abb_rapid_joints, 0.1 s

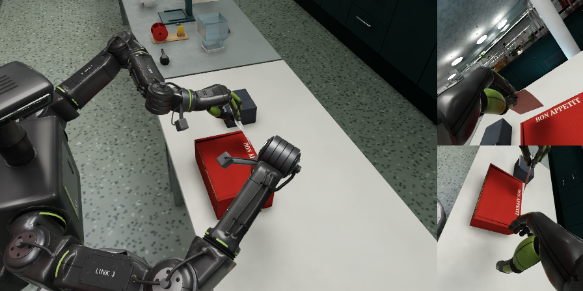R joints 105 39 -80 72 113 -89 -33, 533 -189 172, -6 -13 -99, 32 94 -14, 71, tips 15 4 125, 21 89 125, 4 90 125, -12 90 122, -27 92 108. L joints 112 28 -92 113 39 -85 87, 556 50 219, 59 2 -81, -81 1 -59, 0, tips 15 -42 124, 24 -51 126, 6 -54 124, -10 -43 56, -22 -41 51. Torso joints 238. Base. Camera 269 -680 866, 23 68 -70, 95 -31 1
T_ROB_R: MoveAbsJ [105.3,39.0,-80.1,71.6,112.9,-88.5,-33.0], vmax, fine, tool0;
T_ROB_R: g_MoveTo 70.6;
T_ROB_R: Set_thumb [14.8,3.9,124.7];
T_ROB_R: Set_index [20.8,89.5,125.3];
T_ROB_R: Set_middle [4.3,89.6,125.3];
T_ROB_R: Set_ring [-12.3,90.3,121.7];
T_ROB_R: Set_little [-27.4,91.6,108.2];
T_ROB_L: MoveAbsJ [112.3,28.5,-91.6,112.8,38.6,-85.3,86.7], vmax, fine, tool0;
T_ROB_L: g_MoveTo 0.0;
T_ROB_L: Set_thumb [14.7,-41.7,124.1];
T_ROB_L: Set_index [23.7,-51.2,125.8];
T_ROB_L: Set_middle [6.3,-53.6,124.2];
T_ROB_L: Set_ring [-10.1,-43.2,55.9];
T_ROB_L: Set_little [-21.8,-41.4,50.9];
Set_torso [238.1];
Set_base [0.0,0.0,0.0];

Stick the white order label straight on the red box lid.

T_ROB_R: MoveAbsJ [105.7,39.1,-80.7,71.6,113.3,-88.2,-33.1], vmax, fine, tool0;
T_ROB_R: g_MoveTo 70.8;
T_ROB_R: Set_thumb [14.9,3.7,124.6];
T_ROB_R: Set_index [20.8,89.4,125.4];
T_ROB_R: Set_middle [4.3,89.7,125.3];
T_ROB_R: Set_ring [-12.2,90.6,122.0];
T_ROB_R: Set_little [-28.0,91.8,108.6];
T_ROB_L: MoveAbsJ [112.2,20.8,-91.4,107.8,38.6,-87.4,88.3], vmax, fine, tool0;
T_ROB_L: Set_thumb [17.1,-55.7,118.6];
T_ROB_L: Set_index [21.2,-43.2,123.0];
T_ROB_L: Set_middle [5.8,-47.8,121.5];
T_ROB_L: Set_ring [-10.2,-43.5,55.6];
T_ROB_L: Set_little [-21.1,-40.5,51.6];
Set_base [0.1,0.0,0.0];
